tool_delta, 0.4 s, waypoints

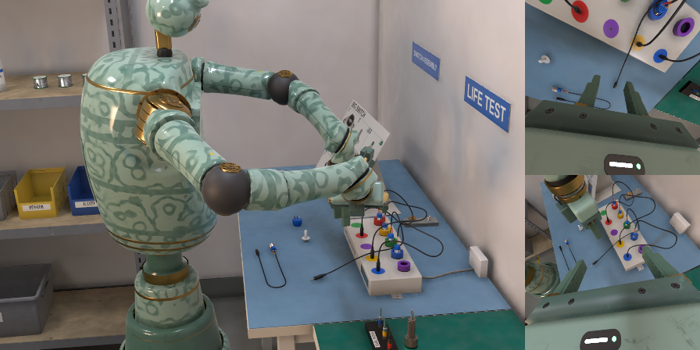R 196 646 1470, 16 64 75, 98 -1 -20, 100. L 172 746 1635, 0 100 0, 27 -1 -96, 44. Base. Camera 898, -2 35 93, 100 4 0

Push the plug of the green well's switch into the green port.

R500500500 L434528569493457463500 B500500500
